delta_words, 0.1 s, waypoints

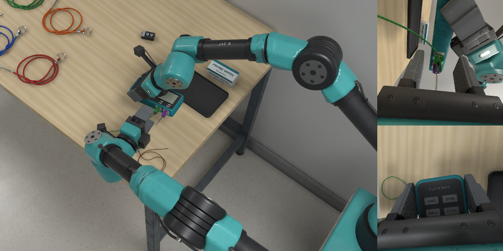R -82 1290 873, -58 78 24, 48 9 87, 72. L -59 1289 767, 49 8 87, 1 -100 9, 50. Camera 1400, 4 87 50, 100 -5 0

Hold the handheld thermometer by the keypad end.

R left 2 down 4 tipaway 0 close 10 L left 10 down 2 near 13 tipaway 0 open 2
